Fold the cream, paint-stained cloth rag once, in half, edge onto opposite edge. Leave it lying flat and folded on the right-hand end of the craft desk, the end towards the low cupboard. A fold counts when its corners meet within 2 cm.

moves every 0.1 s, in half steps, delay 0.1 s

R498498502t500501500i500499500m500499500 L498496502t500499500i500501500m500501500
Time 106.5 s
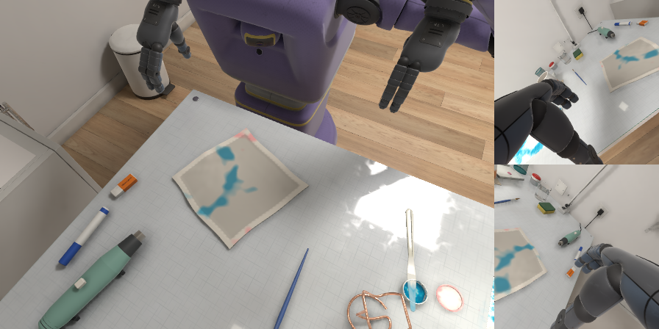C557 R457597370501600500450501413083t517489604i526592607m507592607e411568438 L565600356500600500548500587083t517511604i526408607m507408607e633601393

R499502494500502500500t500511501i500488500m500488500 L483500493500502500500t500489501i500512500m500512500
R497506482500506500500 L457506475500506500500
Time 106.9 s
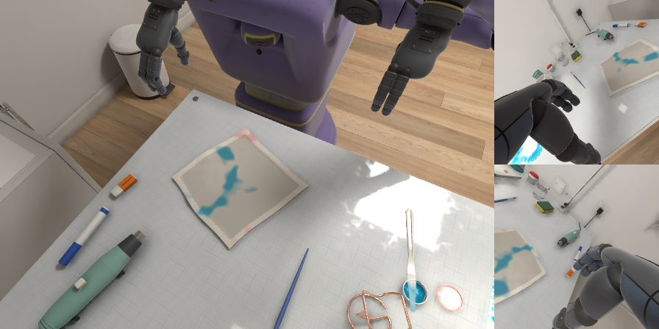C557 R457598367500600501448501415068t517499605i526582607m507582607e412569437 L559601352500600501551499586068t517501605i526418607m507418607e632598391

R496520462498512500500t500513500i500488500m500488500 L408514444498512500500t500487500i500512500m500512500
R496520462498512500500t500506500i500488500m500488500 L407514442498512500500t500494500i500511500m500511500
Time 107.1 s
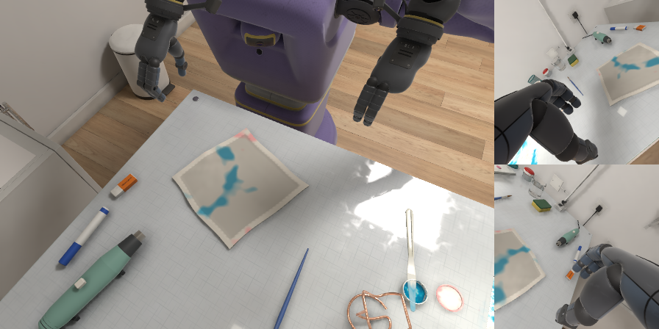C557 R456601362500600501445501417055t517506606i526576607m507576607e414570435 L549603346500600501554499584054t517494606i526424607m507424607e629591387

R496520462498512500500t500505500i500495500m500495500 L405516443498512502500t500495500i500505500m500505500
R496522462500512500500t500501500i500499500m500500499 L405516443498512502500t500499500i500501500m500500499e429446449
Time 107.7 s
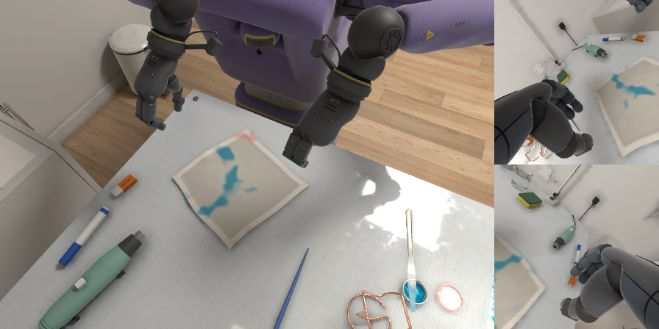C557 R455609349500600500434500425036t517515605i526567606m507567606e422575428 L520609326501600501565499576036t517485605i526433606m507433606e608573371

R497528468500512500500 L410524444498512502500i500499500m500499500
R497530470500512500500i500502501m500502501 L410526444498512500500i500498500m500498500
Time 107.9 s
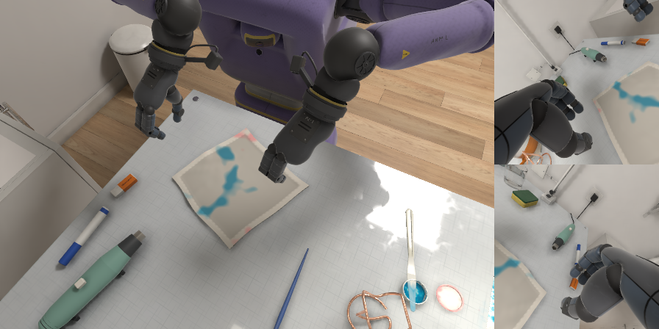C557 R454612345500600500431500428033t517517605i526565606m507565606e426576425 L510612319500600501568499573033t517483605i526435606m507435606e598570367

R495530470498510500500i500501500m500501500 L408528444498512500500
R497532472498510500500 L410530446498512502500
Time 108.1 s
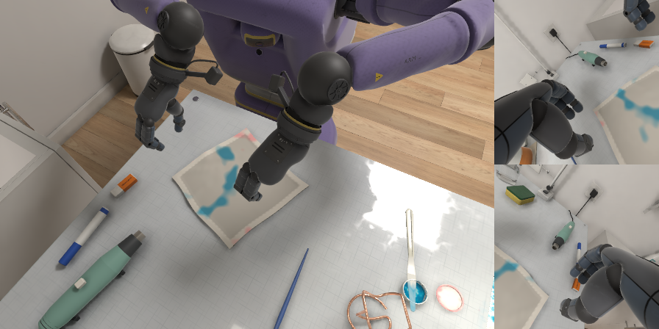C557 R454616342500600501428500431037t517514605i526567607m507567607e429579423 L501615313501600500572499570037t517486605i526433606m507433606e588570363

R496528478500510500500 L424528456498510502500
R498522486500508500500 L446522468498508500500e430536483
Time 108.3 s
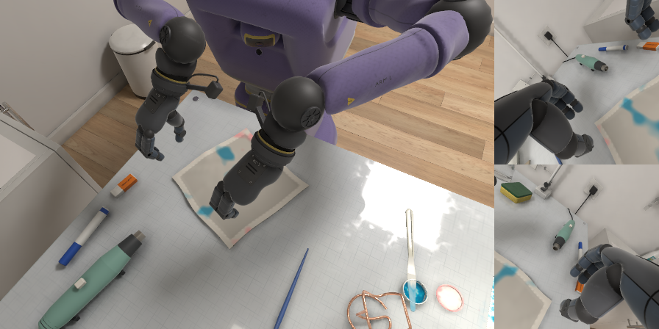C557 R454620338500600500425500434037t517514605i526567607m507567607e433581422 L491619307500600500575500566037t517486605i526433606m507433606e576572360

R499514492498506500500 L460516478498506500500e446552483
R499506496 L478510488e469550487
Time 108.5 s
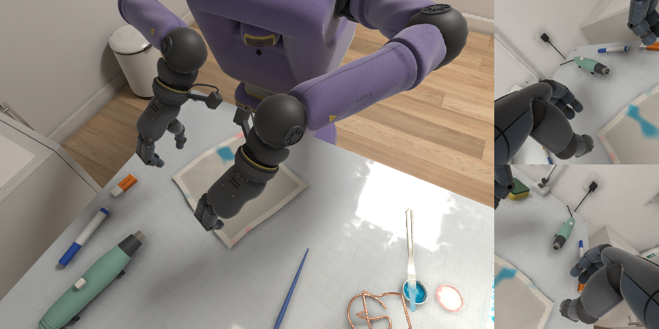C557 R453622337500600500423500436037t517514605i526567607m507567607e435583420 L486622303500600500577500564037t517486605i526433606m507433606e569575358

R500502500 Le487526494
hold
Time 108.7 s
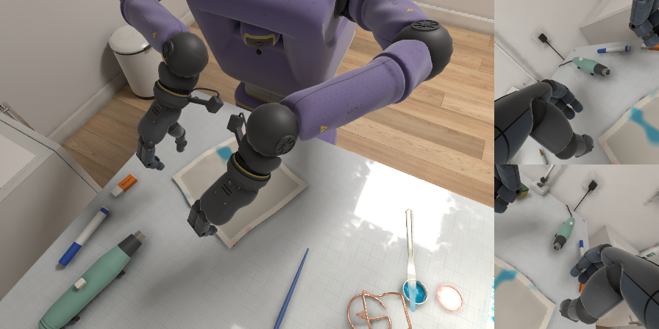C557 R453623336500600500423500436037t517514605i526567607m507567607e437584420 L484623302500600500577500564037t517486605i526433606m507433606e566580356

hold
R499496504
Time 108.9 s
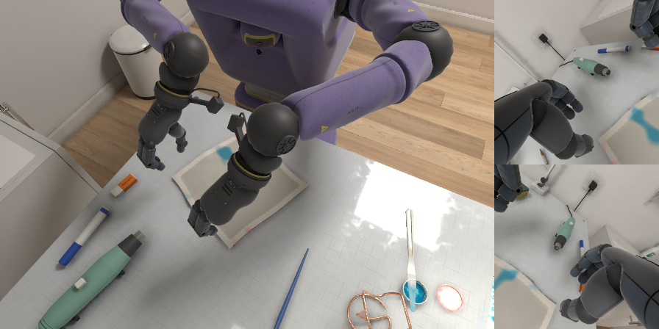C557 R453623336500600500423500436037t517514605i526567607m507567607e437584420 L484623302500600500577500564037t517486605i526433606m507433606e566580356

hold
R499494504 L499496504
R497494507 L499494506
hold
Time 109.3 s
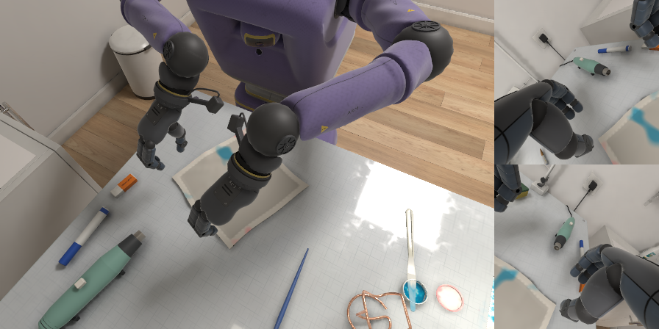C557 R453623336500600500423500436037t517514605i526567607m507567607e437584420 L484623302500600500577500564037t517486605i526433606m507433606e566580356

R499496504
R501496504 L501496504
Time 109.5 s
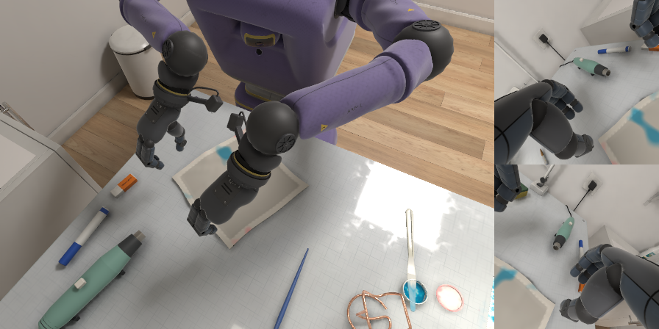C557 R453622337500600500423500436037t517514605i526567607m507567607e436584420 L484622302500600500577500564037t517486605i526433606m507433606e566580356

hold
R501500504 L501498504
R498512502e498542490 L498514502e489506498
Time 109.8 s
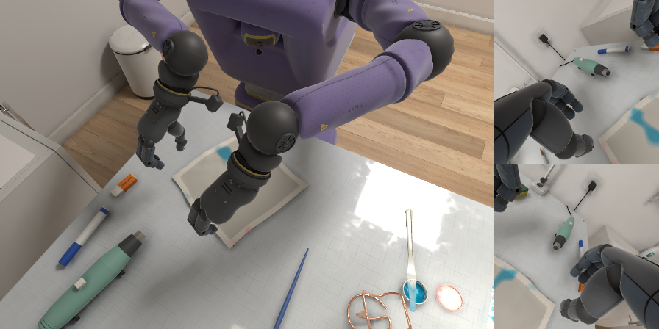C557 R453622337500600500423500436037t517514605i526567607m507567607e436584420 L484622302500600500577500564037t517486605i526433606m507433606e566580356

R498530500e493586481 L498534500502500500500e489508494
R496546499502500498500e490610475 L498546500e490512491
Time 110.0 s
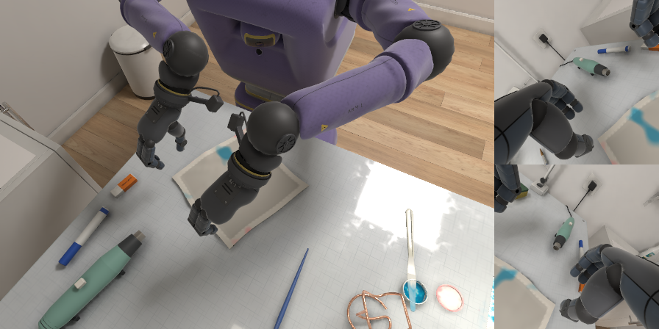C557 R453623337500600500423499436037t517514605i526567607m507567607e436586420 L484624302500600500577500564037t517486605i526433606m507433606e566580356

R498546500e492614475 L498546500e494518489
R501536504498500500500e498608478 L501534504e498520490
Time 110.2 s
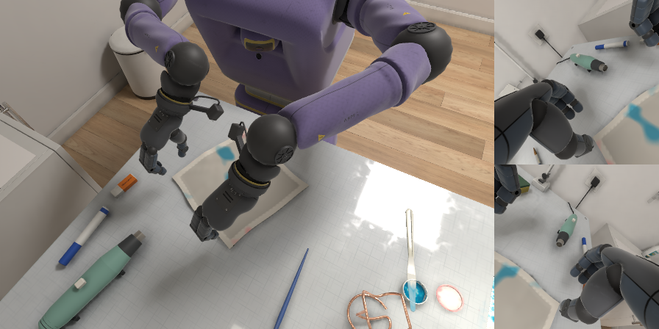C557 R453629336500600501423501436037t517514605i526567607m507567607e434598417 L484630302500600501577499564037t517486605i526433606m507433606e566581355

R501520508e505594479 L503518508e501516492
R501502508e516566487 L503502508498500500500e500502498
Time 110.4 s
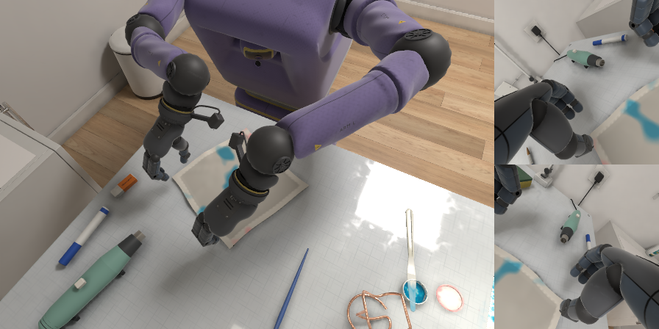C557 R453634336501600501423501436037t517514605i526567607m507567607e434610415 L484634302500600501577499564037t517486605i526433606m507433606e566583354

R501494506498500500500e517532495 L501494506
hold
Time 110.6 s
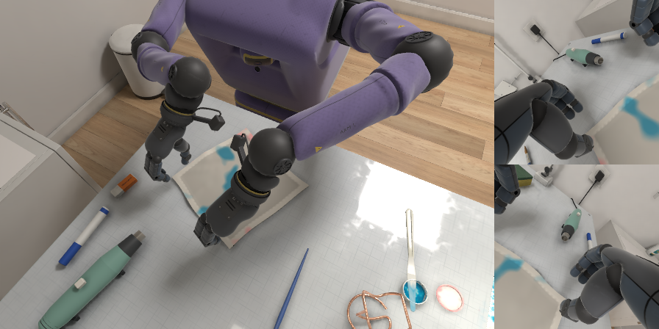C557 R453636336500600501423501436037t517514605i526567607m507567607e435618413 L484636302500600500577500564037t517486605i526433606m507433606e567583354

R498500502
hold
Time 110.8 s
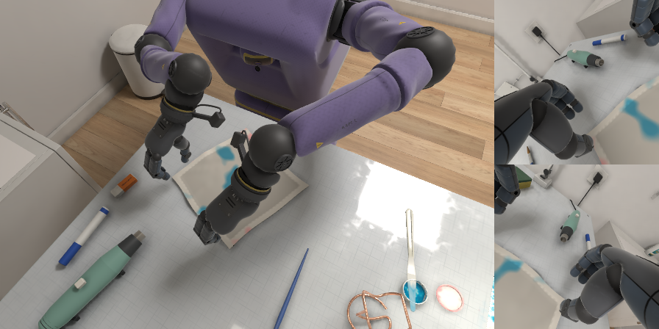C557 R453634337500600500423500436037t517514605i526567607m507567607e436619413 L484634303500600500577500564037t517486605i526433606m507433606e567582355

R498502502 L500502502
R501520506e492506501 L500520500e494526491
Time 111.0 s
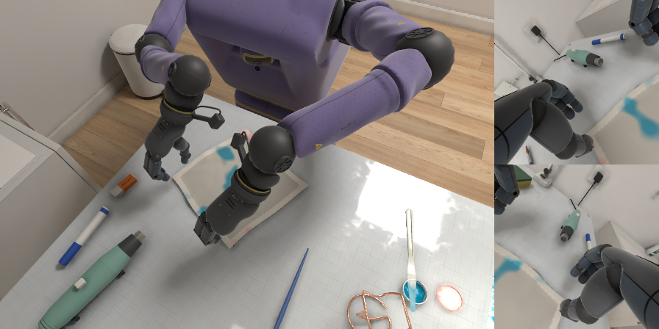C557 R453635337500600500423500436037t517514605i526567607m507567607e436619413 L484635302500600500577500564037t517486605i526433606m507433606e567582355

R499544508e480512503 L501544496e495542485
R497558507e478516504 L501556494
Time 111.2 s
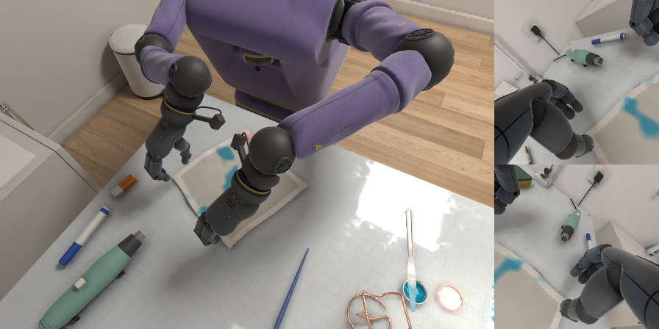C557 R453637337500600500423500436037t517514605i526567607m507567607e435619413 L484636302500600500577500564037t517486605i526433606m507433606e567584354

R499554506500500500500e483514505 L500552498
R501538506e490508504 L500538502
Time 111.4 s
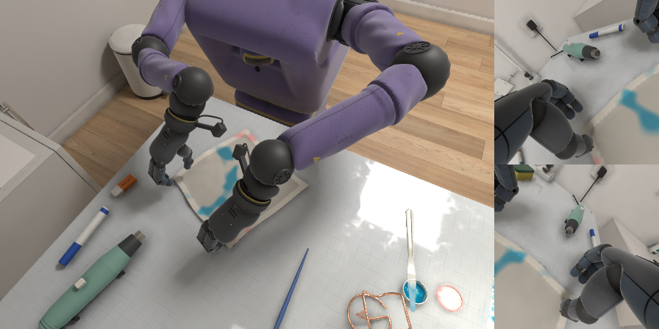C557 R453643337500600500423500436037t517514605i526567607m507567607e432621414 L484643301500600500577500564037t517486605i526433606m507433606e567588353

R501526504e496506503 L500524502
R498514502e500504500 L500512502
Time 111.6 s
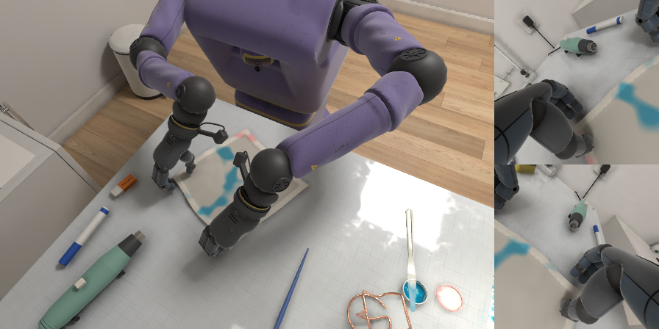C557 R453648338500600500423500436037t517514605i526567607m507567607e430622415 L484648301500600500577500564037t517486605i526433606m507433606e567589352

hold
Rt500499501
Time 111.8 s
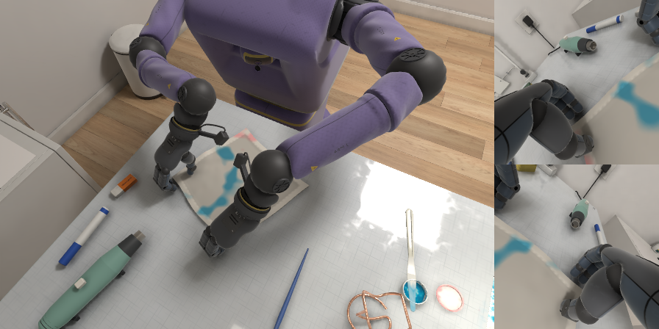C557 R453649338500600499423500436037t517515605i526567607m507567607e430622415 L484648301500600500577500564038t517486605i526433606m507433606e567590352

Rt500499501
Rt500499501 Lt500500501
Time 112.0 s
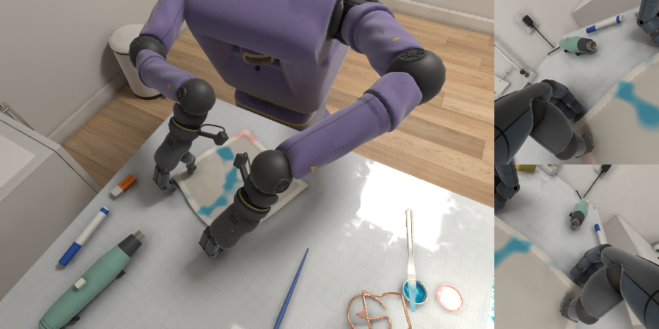C557 R453649338500600500423500436037t517514605i526567607m507567607e430622415 L484648301500600500577500564038t517486605i526433606m507433606e566590352

Rt500504501i500495500m500495500 Lt500495501i500504500m500504500
R501506504t500505500 L503506504i500505500m500505500
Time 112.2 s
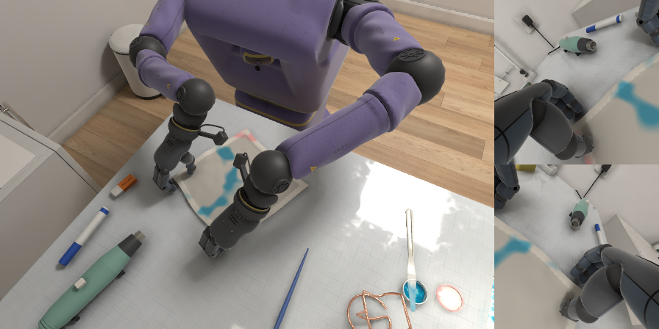C557 R453649338501600500423500436037t517514606i526567607m507567607e430622415 L484648301500600500577500564038t517487605i526433606m507433606e566590352

R503504506i500495500m500495500e498496500 L505502505t500495500
R503504508t500505500i500495500m500495500e496492499 L505502505t500495500i500505500m500505500
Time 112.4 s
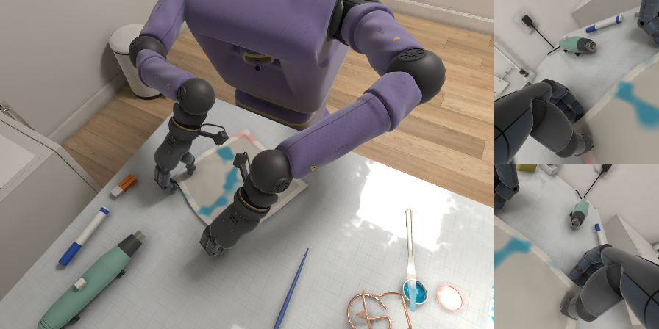C557 R454649338501600500423501436031t516516606i526563607m507563607e430622415 L484648301500600500577500564033t516485606i526437606m507437606e566590352

Rt501504500i500495500m500495500e496492499 L505502505t500495499i500504500m500504500
R501504506t500504500i500495500m500495500 L505502507t500495500i500504500m500504500
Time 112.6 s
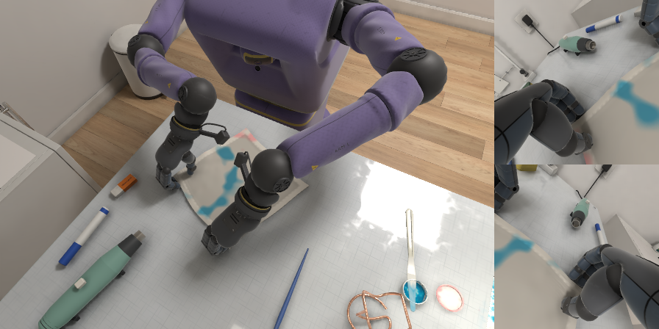C557 R454649338501600500423500436027t516518606i526561607m507561607e430621415 L485648301500600500577500564029t517483606i526439606m507439606e567590352

R503504508500500502500t500505500i500495500m500495500e500494500 L507502507t500495500i500504500m500504500
R503504508t500505500i500495500m500495500e500492498 Li500504500m500504500
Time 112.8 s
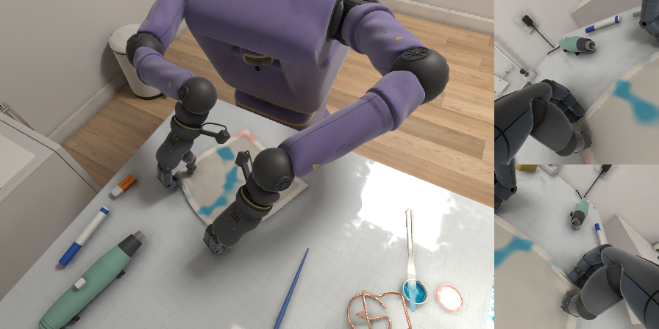C557 R454649339501600500423500436022t517520606i526558607m507558607e429620415 L485648302500600500577500564024t516480606i526441606m507441606e568589352

R503504506t500504500i500495500m500495500e498492500 L505502505t500496500i500504500m500504500
R503504506t500504500i500495500m500495500e498494500 L505502505t500496500i500504500m500504500
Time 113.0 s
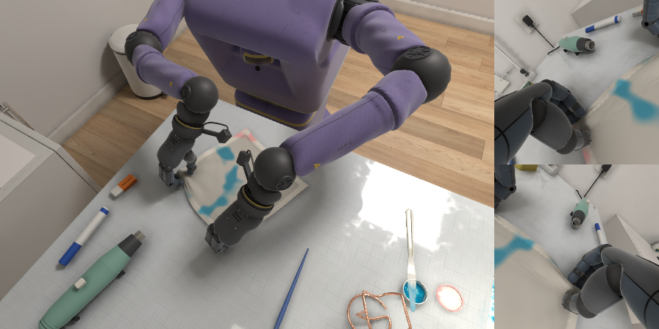C557 R455648339500600500423500436016t517523606i526555607m507555607e429618415 L486648302500600500577500564019t517478606i526444606m507444606e568589352

R503504508t500505500i500494500m500494500e498494500 L505502507t500496500i500504500m500504500
R503504508t500504500i500494500m500494500e500494498 L505502505t500496500i500504500m500504500
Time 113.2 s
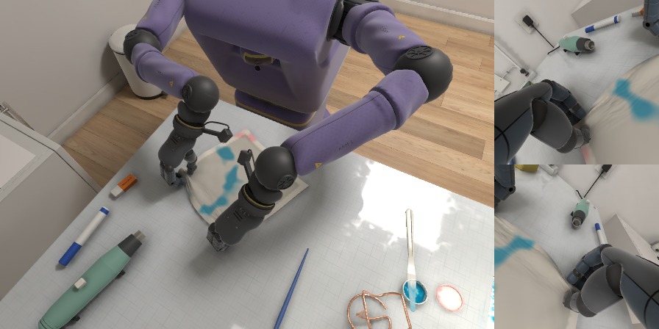C557 R455648339500600500423500436011t517525606i526552607m507552607e428617415 L486648303500600500577500564014t517476606i526446606m507446606e569589352

R503504506t500504500i500494500m500494500e500494500 L505502505t500496500i500504500m500504500
R503504506t500504500i500494500m500494500e500494500 L505500505t500496500i500505500m500505500
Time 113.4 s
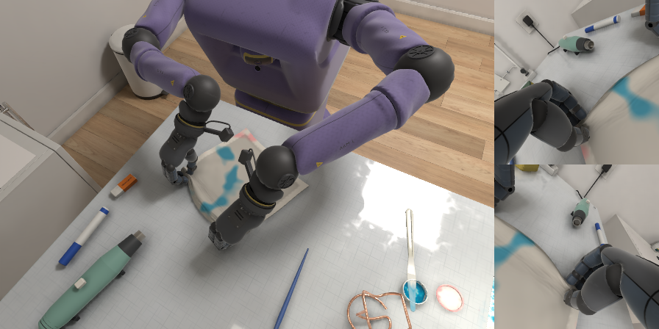C557 R456648340500600500423500436005t517528606i526549607m507549607e428616415 L487648303500600500577500564010t517474606i526448606m507448606e569589352

R503502508t500504500i500494499m500494499e500494498 L505500507t500496500i500505500m500505500
R503502508t500504500i500493499m500493499e500492498 L505500507t500495500i500505500m500505500
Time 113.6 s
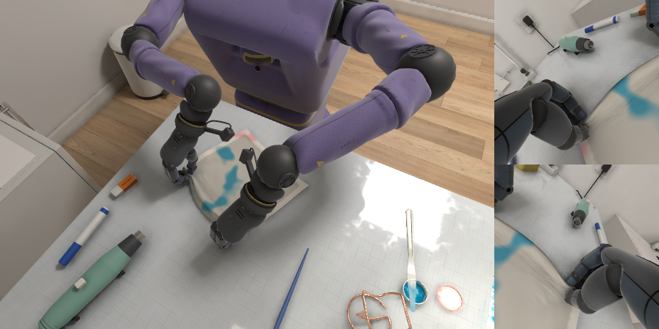C557 R456648340500600500423500436002t517529606i526547608m507547608e428615415 L487648303500600500577500564006t517472606i526451606m507451606e570589352

R503502508t500506499i500493497m500495498e500492500 L505500505i500505500m500505500
Rt502520492i500484491m500490495e500492500 L505500505t500495500i500506500m500506500
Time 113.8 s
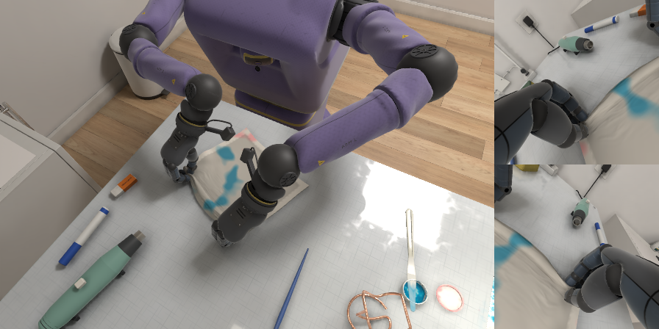C557 R457648340500600500423500436001t517529606i526546608m507546608e427614415 L487648304500600500577500564002t517470606i526452607m507452607e571588353

Rt504532484i500476484m500485491 L503500504t500497499i500507499m500507499
Rt505535481i500474482m500484491e502492498 Lt500493498i500505497m500504498
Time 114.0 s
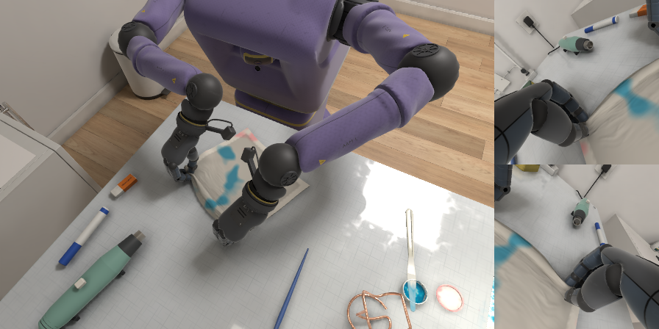C557 R457648341500600500423500436000t517530606i526545608m507545608e427612415 L488648304500600500577500564001t517470606i526454608m507454608e571588353

R498500502i500475483 L501498504t502478492i500515492m500509495
R501490504e504484497 L503488504t504466484i500522486m500513493
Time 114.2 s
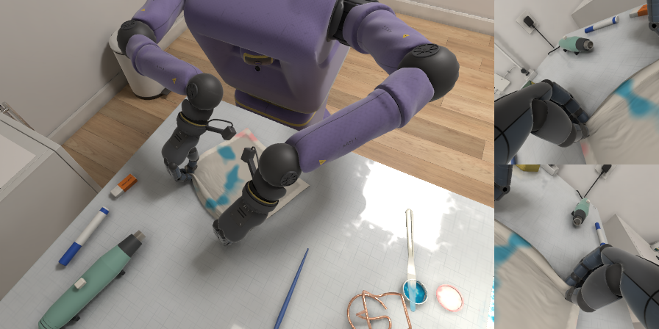C557 R457648341500600500423500436000t517531605i526545607m507545607e427611415 L488648304500600500577500564001t517471606i526455608m507455608e571588353

R503478506e504476499 L505476505t505462480i500525484m500515492
R510458512e504460501 L510456511
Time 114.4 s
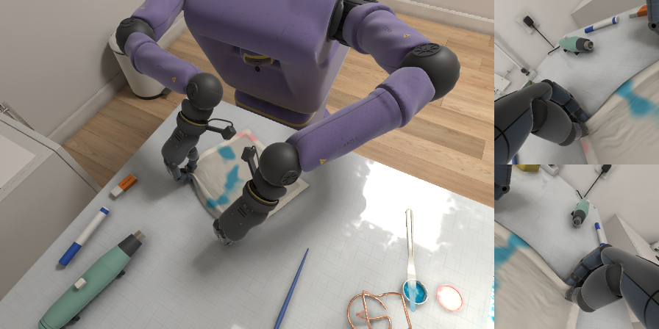C557 R457647341500600500423500436000t517531605i526545607m507545607e427610415 L488647304500600500577500564000t517469606i526455607m507455607e571588353

R515444518500500500500e507446503 L517444517
R512458514e507460503 L514458514i500525483
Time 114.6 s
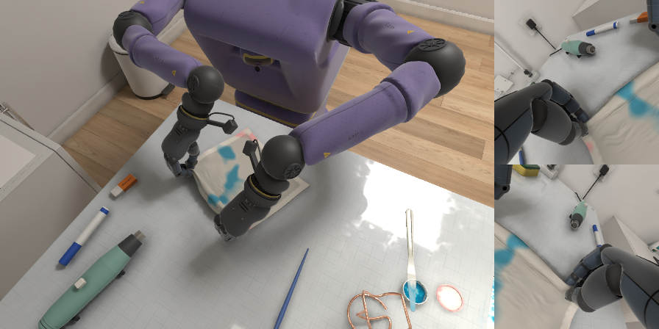C557 R458642342500600500423500436000t517531605i526545607m507545607e427605415 L489642305500600500577500564000t517468606i526455608m507455608e573586354

R505484507 Lm500516492
hold
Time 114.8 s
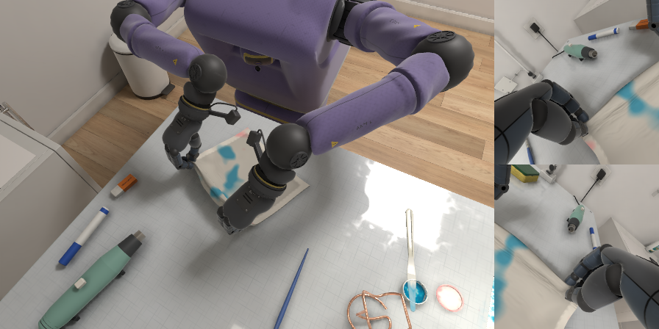C557 R460639343500600500423500436000t517531605i526545607m507545607e428600416 L491638306500600500577500564000t517468606i526455608m507455608e575584355

L498498502
Lm500516491
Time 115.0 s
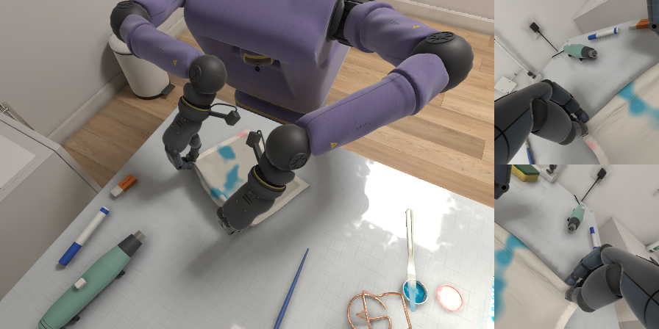C557 R460639343500600500423500436000t517531605i526545607m507545607e428600416 L491639306500600500577500564000t517468606i526455608m507455608e575584355

R501494506 L503494506t505463479
R515478516e508478501 L517478515
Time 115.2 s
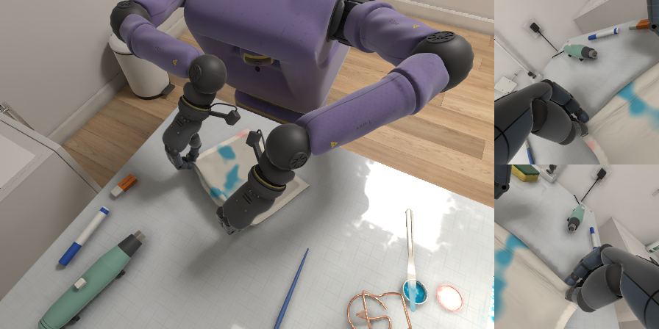C557 R460639343500600500423500436000t517531605i526545607m507545607e428600416 L491638306500600500577500564000t517468606i526455608m507455608e575584355

R534460531e513460504 L536460531
R550456546e519454503 L552454544
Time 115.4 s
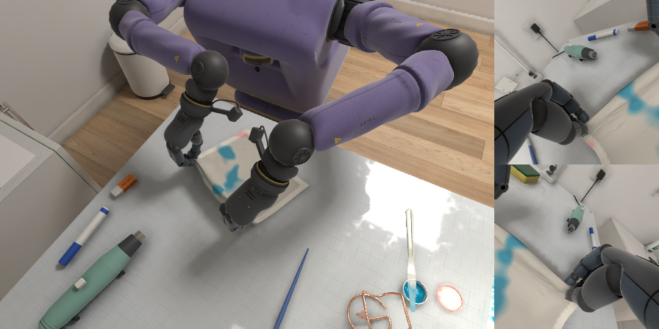C557 R462636344500600500423500436000t517531605i526545607m507545607e428598416 L493636308500600500577500564000t517468606i526455608m507455608e577583355

R558468553e519458505 L561466551
R560488555 L563488552
